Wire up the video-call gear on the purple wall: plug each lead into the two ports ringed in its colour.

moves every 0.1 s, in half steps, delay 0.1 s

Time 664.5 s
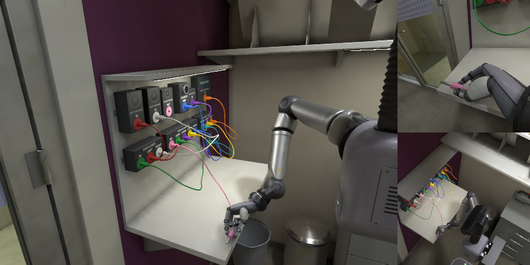C517 R518626400464556426410500544004t512527604i513549606m506537555r491534549e580545460

hold
hold
R497472512
R492448527t500508498i501492497m500500501
R485426557m499500500
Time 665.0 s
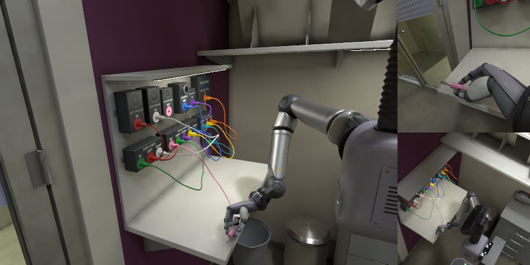C517 R518625400464556426410500544004t513527604i513549606m506537555r491535549e580544460

R481418579t501509498r500500499e605456511
R488414593m500500499e639480512
R500414596e668522508
R513422581
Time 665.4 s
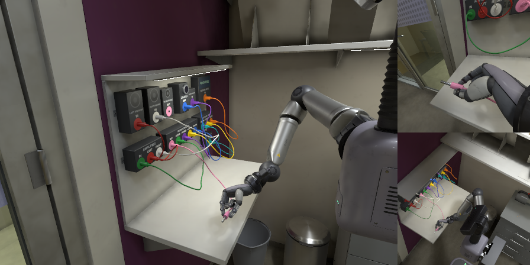C517 R515614410464556426410500544004t512527604i513549605m505537555r491535549e594537462

R519428564
R522434550500502498500
R519432542496504496500e621632468
R517420538489514491500e589614463
